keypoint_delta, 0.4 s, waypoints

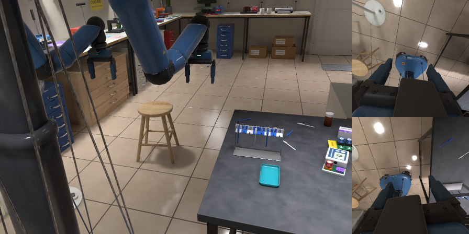R 87 370 1167, 0 100 0, 97 0 -23, 94. L -346 370 1274, 0 100 0, 97 0 -23, 94. Base. Camera 581, -2 42 91, 100 4 0

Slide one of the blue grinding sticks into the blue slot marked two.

R500500499500499500500499500 L500499499500501500500501500 B533508500
